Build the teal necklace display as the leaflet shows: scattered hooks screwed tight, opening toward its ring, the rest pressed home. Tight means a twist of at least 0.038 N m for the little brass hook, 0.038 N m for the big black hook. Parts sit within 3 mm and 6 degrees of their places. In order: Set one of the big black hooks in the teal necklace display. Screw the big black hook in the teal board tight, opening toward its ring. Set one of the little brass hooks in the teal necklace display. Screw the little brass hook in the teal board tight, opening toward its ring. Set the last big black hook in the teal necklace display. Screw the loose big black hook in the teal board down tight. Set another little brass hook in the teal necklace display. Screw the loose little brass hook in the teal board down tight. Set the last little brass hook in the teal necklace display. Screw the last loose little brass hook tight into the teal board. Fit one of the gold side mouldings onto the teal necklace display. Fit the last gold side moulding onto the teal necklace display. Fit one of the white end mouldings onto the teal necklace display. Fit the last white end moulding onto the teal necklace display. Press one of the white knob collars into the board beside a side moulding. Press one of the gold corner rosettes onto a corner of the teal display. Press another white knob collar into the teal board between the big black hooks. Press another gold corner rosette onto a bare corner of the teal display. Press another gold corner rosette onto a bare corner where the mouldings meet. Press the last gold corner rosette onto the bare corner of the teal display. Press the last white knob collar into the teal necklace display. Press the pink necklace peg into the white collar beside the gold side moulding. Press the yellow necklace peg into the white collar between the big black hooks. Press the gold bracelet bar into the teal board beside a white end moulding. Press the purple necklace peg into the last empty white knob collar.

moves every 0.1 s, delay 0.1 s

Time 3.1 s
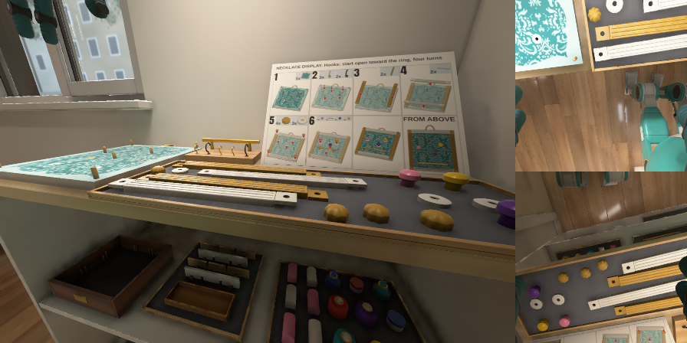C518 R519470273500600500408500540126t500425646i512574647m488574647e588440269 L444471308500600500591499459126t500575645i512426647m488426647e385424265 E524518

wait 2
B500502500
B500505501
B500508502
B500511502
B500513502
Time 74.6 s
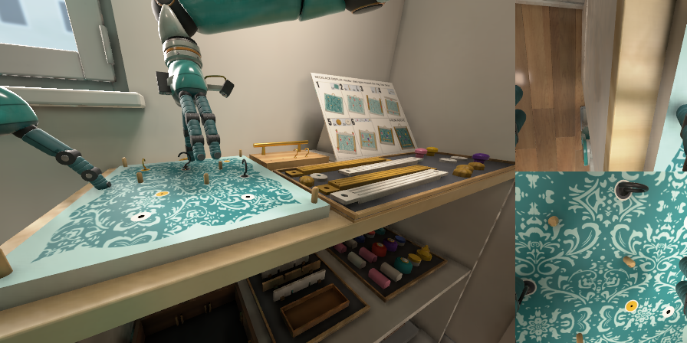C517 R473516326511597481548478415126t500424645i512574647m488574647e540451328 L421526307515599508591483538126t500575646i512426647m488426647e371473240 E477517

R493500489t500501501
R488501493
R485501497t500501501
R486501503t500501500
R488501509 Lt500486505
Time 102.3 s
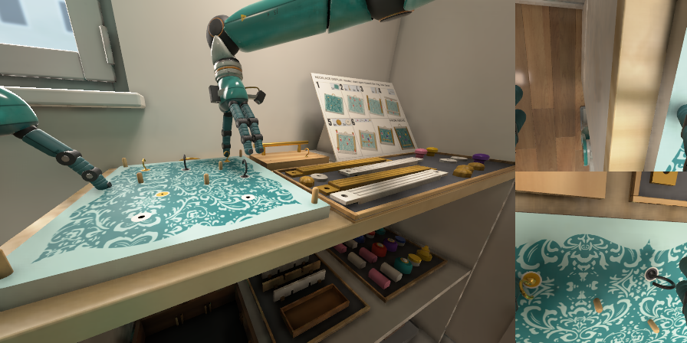C517 R489517346511597480549477416126t500422644i512574646m488574647e552453329 L421527307515599508591483538126t500576646i512426647m488426647e371473240 E477517

R505501491
R500501490t500503502 Lt500486504
R496501490t500504502
R491501493
R488501497
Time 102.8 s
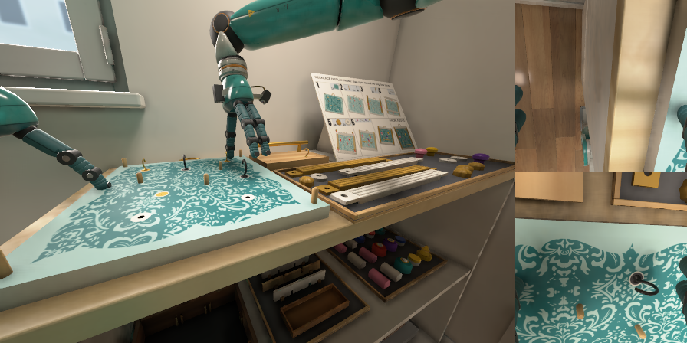C517 R492518341511597480548477415126t500423645i512574646m488574647e555452329 L421527307515599508591483538126t500575645i512426647m488426647e371473240 E477517

R488501501t500501500
R490501506 Lt500485505
R493501510t500499499
R496501512t500497498
R501501513t500495498 Lt500484506
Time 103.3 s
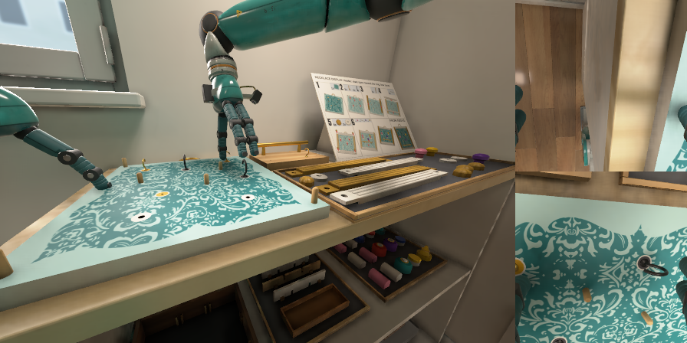C517 R486518342511597480549477416126t500429647i512574646m488574647e550453329 L421527307515599508591483538126t500576645i512426647m488426647e371473241 E477517

R506502512t500495498
R510502508
R511501503t500498499
R510501498
R508501494
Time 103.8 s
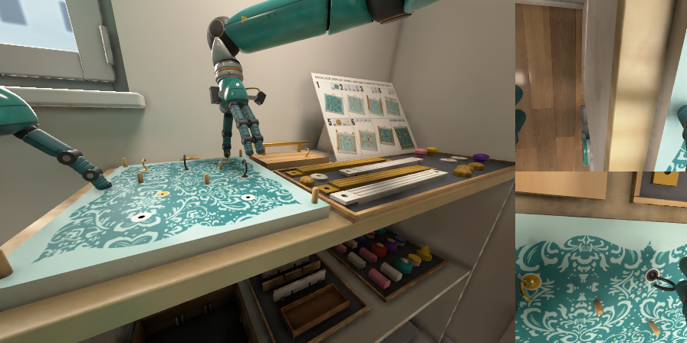C517 R489518346511597480549477416126t500423644i512574646m488574647e552453329 L421527307515599508591483538126t500576645i512426647m488426647e371473240 E477517

R506501491t500502501
R503500490 Lt500484506
R499500493t500503502
R495500497t500503502
R493501498t500503502
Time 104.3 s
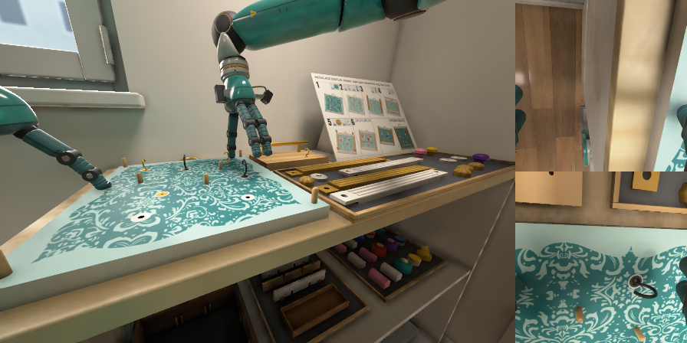C517 R492518341511597481548478415126t500423644i512574646m488574647e556452329 L421527307515599508591483538126t500575646i512426647m488426647e371473240 E477517

R492501499t500503501 Lt500484505
R493501499
R493501499
hold
Lt500485505
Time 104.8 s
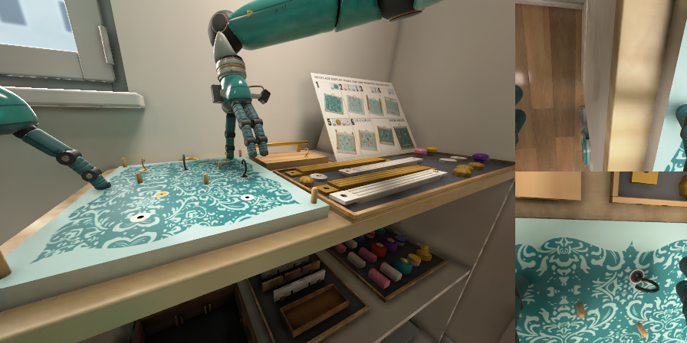C517 R491518341511597481547478414126t500427646i512574646m488574647e554452329 L421526307515599508591483538126t500575646i512426647m488426647e371473240 E477517

Rt500498499
hold
R496500499t500497499 Lt500486504
R500500501t500496499
R504498504
R503492507t500497498
R500487508500499500500t500498499e498491498
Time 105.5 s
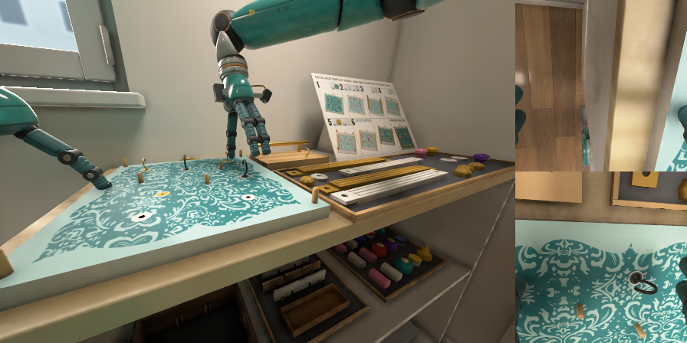C517 R492517342511597480548477415126t500424646i512574646m488574647e556452329 L421527307515599508591483538126t500576645i512426647m488426647e371473240 E477517

R498487507t500501500
R498490506 Lt500484506
R498495504
hold
hold
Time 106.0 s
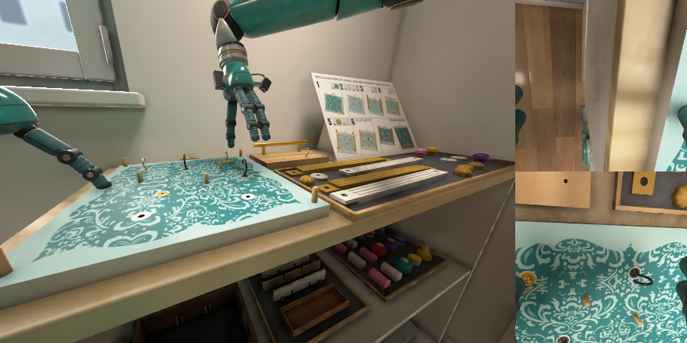C517 R492511344511597480548477415126t500425645i512574646m488574647e554449329 L421526307515599508591483538126t500576645i512426647m488426647e371473241 E477517

hold
R505501505501497500500t500509500i500491500m500492499
R511501509501495501500t500512500i500488500m500488499
R515501511501494501500t500512500i500488500
R517501511502492501500t500509500i500489500m500489500
R518501512502491502500t500507500i500489500m500488500
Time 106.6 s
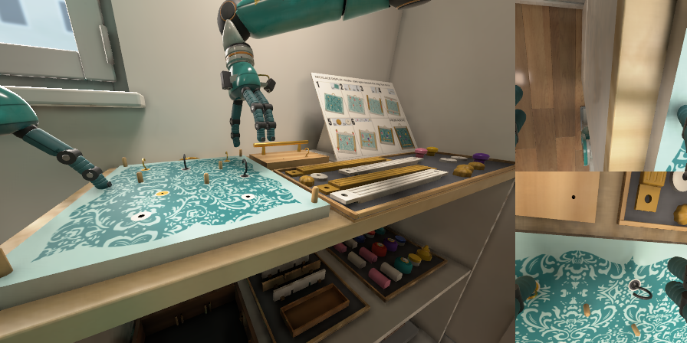C517 R496511347511598483554479418110t500436646i512563647m488563647e558449329 L421526307515599508591483538126t500575645i512426647m488426647e371473241 E477517

R518501512502492502500t500506500i500488500m500487500
R518501512502492502500t500506500i500489500m500488500 Lt500484506
R518501512502492501500t500506500i500488500m500488500
R518501512502492501500t500507500i500488500m500488500
R518501512502491502500t500508500i500488500m500488500
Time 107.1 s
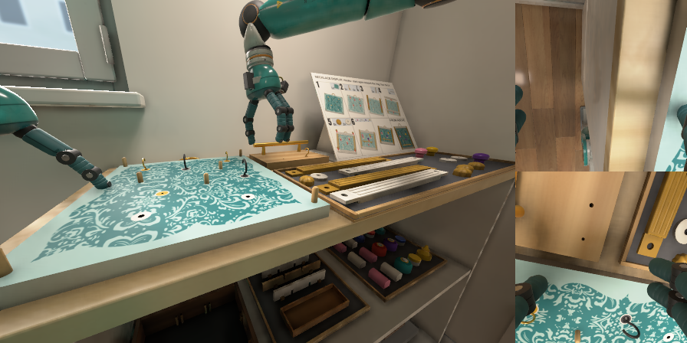C517 R506511353510599489567485427084t500445646i512547647m488546647e567449327 L421526307515599508591483538126t500576646i512426647m488426647e371473240 E477517

R518501513502491502500t500509500i500488500m500488500 Lt500484505
R518501513502492502500t500509500i500488500m500488500
R518501512502492502500t500509500i500488500m500488500
R518501512502492502500t500509500i500488500m500488500
R518501512501492502500t500512500i500487500m500488500
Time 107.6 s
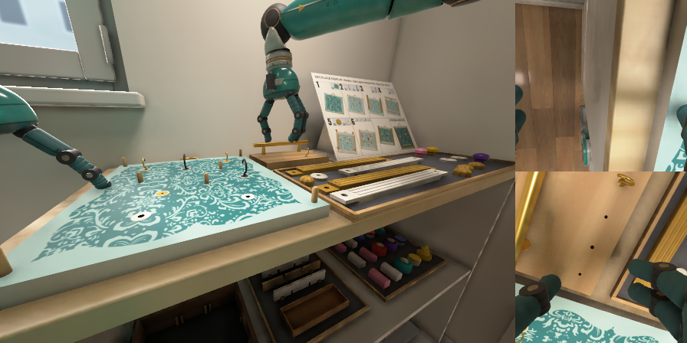C517 R516511359508600494578490439055t500458646i512529647m488529647e576449325 L421526307515599508591483538126t500575646i512426647m488426647e371473240 E477517

R518501512501491502500t500512500i500489500m500489500e515498494
R518501512502491502500t500513500i500494500m500495500e514497494
R518501512502492502500t500513500i500496500m500495500
R518501512501492503500t500513500
R518501513501492503500t500509497i500492498m500492498
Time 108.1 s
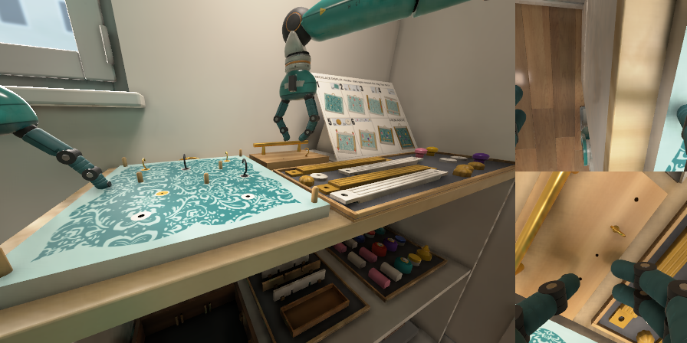C517 R526511365504600498588496452025t500475646i512516647m488517647e584449322 L421526307515599508591483538126t500575646i512426647m488426647e371473241 E477517

R516501511501493502500t500504500i500499500m500499500
R512501509500494501500t500502500
R507501506500497501500
Lt500485505
hold
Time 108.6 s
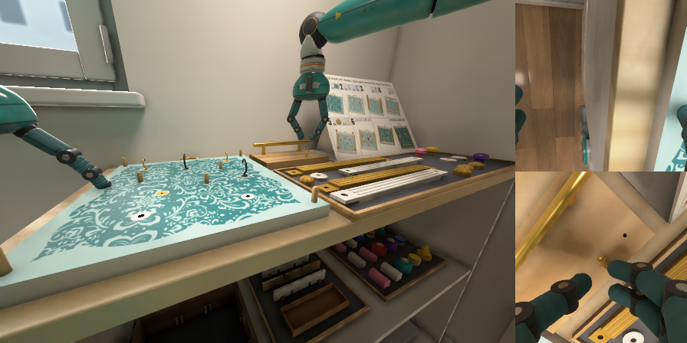C517 R534511370500600500593500462013t500484646i512514647m488514647e589450320 L421526307515599508591483538126t500575646i512426647m488426647e371473241 E477517

hold
R499506498
R499511496500499500500
R500514497
R500515498
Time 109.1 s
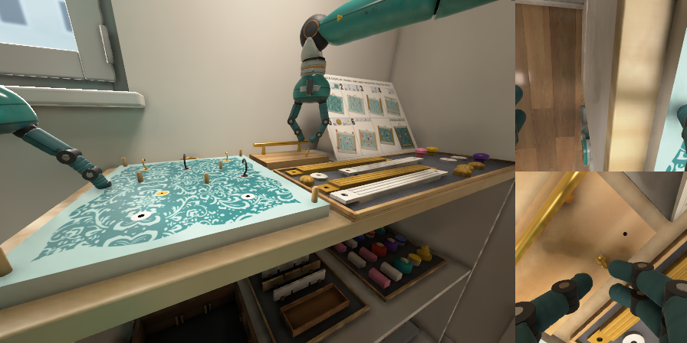C517 R534513369500600500593500463013t500484646i512514647m488514647e590451320 L421526307515599508591483538126t500575645i512426647m488426647e371473241 E477517

R500514499
R500511501
hold
R499503501
Rt500505500i500495500m500496500
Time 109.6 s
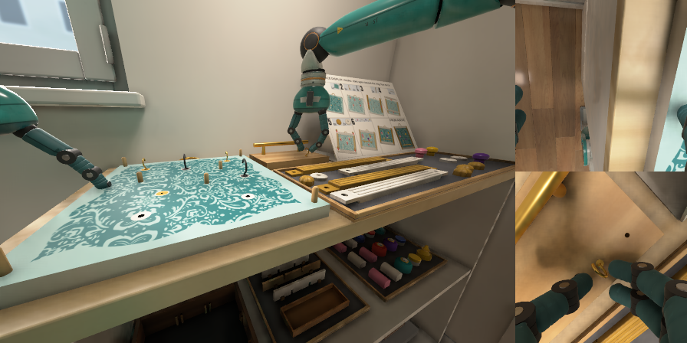C517 R534519368500600500593500463013t500484646i512514647m488514647e590452320 L421526307515599508591483538126t500575645i512426647m488426647e371473241 E477517

Ri500494500m500495500
Rt500505500m500495500
Rt500505500i500494500m500495500
Rt500505500i500494500m500495500
Rt500505500m500495500
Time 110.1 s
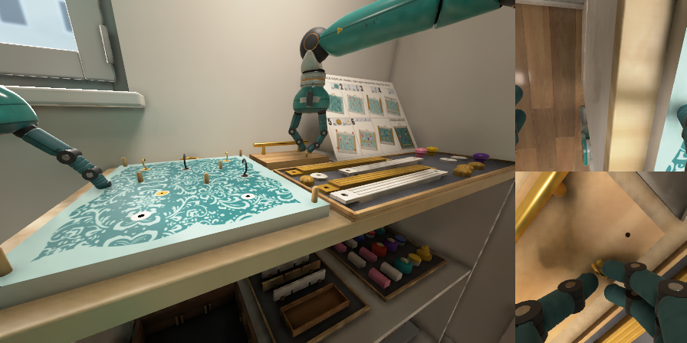C517 R534519368500600500593500463003t500489646i512509647m488509647e590452320 L421526307515599508591483538126t500575645i512426647m488426647e371473241 E477517

Rt500503499i500497499m500497499
hold
Rt500503498i500496498m500498499
Rt500503499
hold
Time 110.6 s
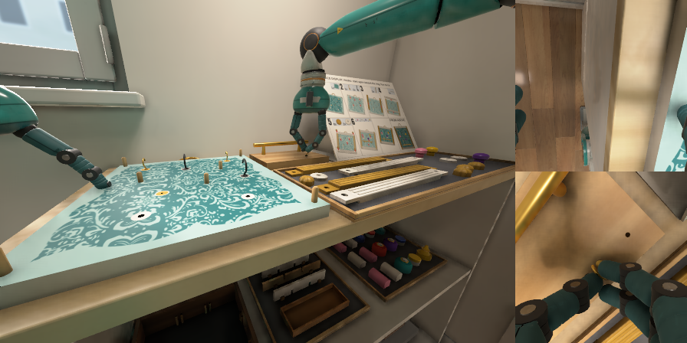C517 R534519368500600500593500463000t500493645i512506647m488505646e590452320 L421526307515599508591483538126t500575645i512426647m488426647e371473241 E477517

R500500501
R500496501
R499491501
R497485499
R492481496
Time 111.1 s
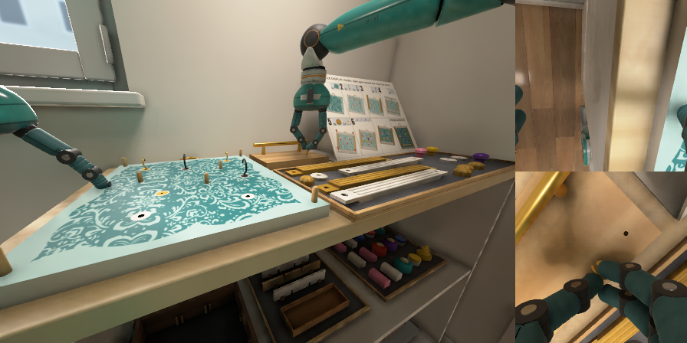C517 R534517368500600500593500463000t500493646i512505647m488504646e590452320 L421526307515599508591483538126t500575645i512426647m488426647e371473241 E477517

R477485488
R462492479e483494507
R455497476e477493509
R454500475
R454501475
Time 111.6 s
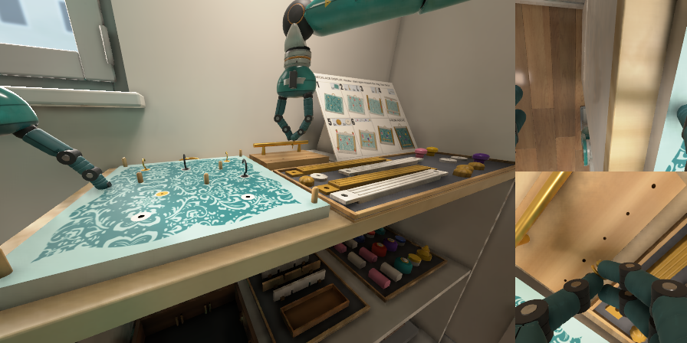C517 R519510359500600500593500463000t500493646i512505647m488504646e584449322 L421526307515599508591483538126t500575645i512426647m488426647e371473241 E477517

R454501474
R455501472
R458501469
R461501466e470494504
R463501463
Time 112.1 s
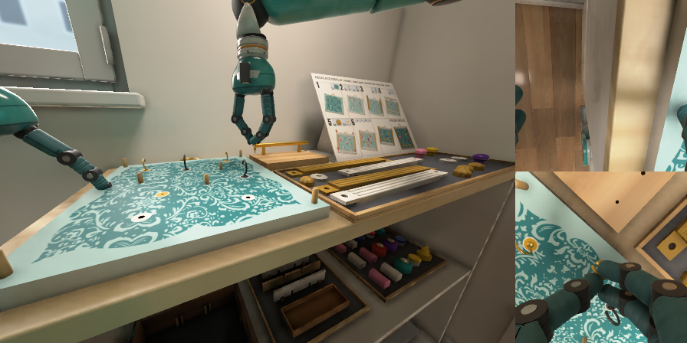C517 R497511346500600500593500463000t500493646i512505647m488504646e568449327 L421527307515599508591483538126t500575645i512426647m488426647e371473240 E477517

R466501461
R467501460
R468501459
R468502459
R469505461
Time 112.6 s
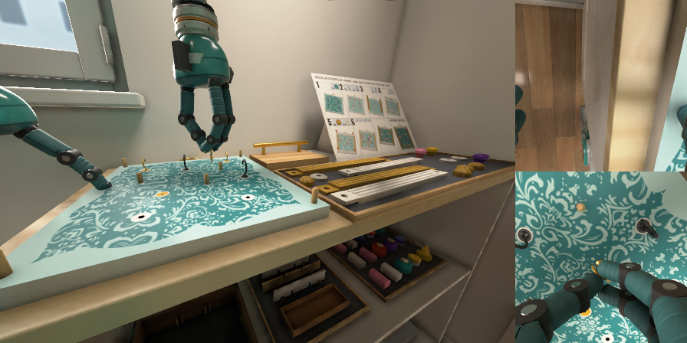C517 R476511322500600500593500463000t500493646i512505647m488504646e550446328 L421527307515599508591483538126t500575645i512426647m488426647e371473240 E477517

R471507465e465500495
R478508475e473500495
R485508486e482500496
R493506494e492503499 Lt500484505
R498503499e498502500
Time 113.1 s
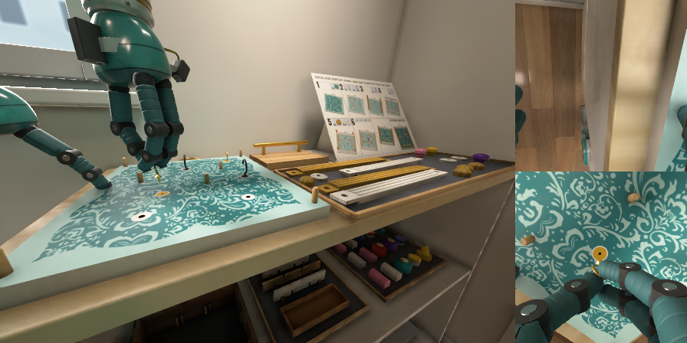C517 R463514305501600500593500463000t500493646i512505647m488504646e534446326 L421527307515599508591483538126t500576645i512426647m488426647e371473241 E477517

hold
hold
R500502503498501501500
R501504504498502501500
R502505505498503501500
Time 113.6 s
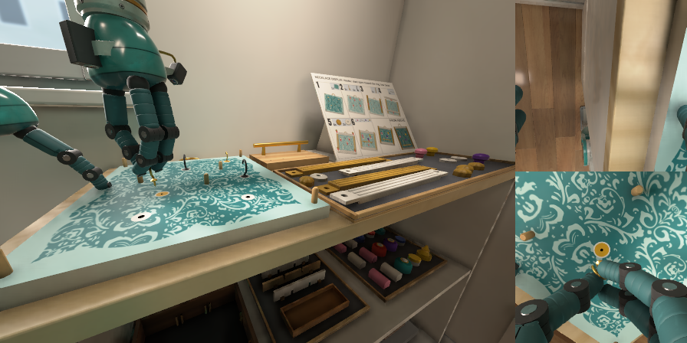C517 R463514305500600499593500462000t500493646i512505647m488504646e534447326 L421527307515599508591483538126t500575645i512426647m488426647e371473241 E477517

R502505505497502501500
R502504505497502501500
R501504504498502501500
R500503503
hold
